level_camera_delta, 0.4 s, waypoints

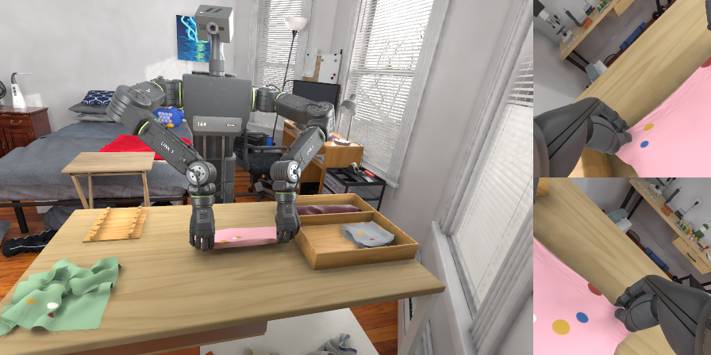R -128 463 626, -7 97 25, 25 26 -93, 0, tips 13 41 101, 19 47 105, 4 47 105, -11 42 103, -23 43 92. L 79 462 679, -6 97 25, -24 -26 94, 0, tips 15 -37 103, 18 -48 107, 5 -44 105, -11 -39 102, -24 -40 92. Base. Camera 499, 3 37 93, 100 -8 0

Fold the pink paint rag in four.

R500500500500500500544t499467503i498521500m499520500r500523500l499523500 L500501500500500500543t498528501i500480498m498477499r500476501l500473501
